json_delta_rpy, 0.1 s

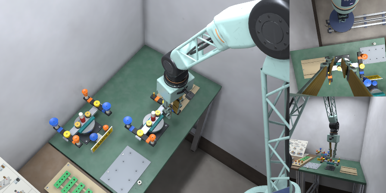R 551 -148 206, 1 -1 -100, 28 96 -1, 31. Base. Camera 240 432 1312, 34 -43 -84, -80 -60 -1

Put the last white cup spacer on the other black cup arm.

{"arm": {"position": {"x": -3.9, "y": 28.3, "z": -0.6}, "rotation": {"roll": -0.3, "pitch": 0.2, "yaw": 5.0}}}
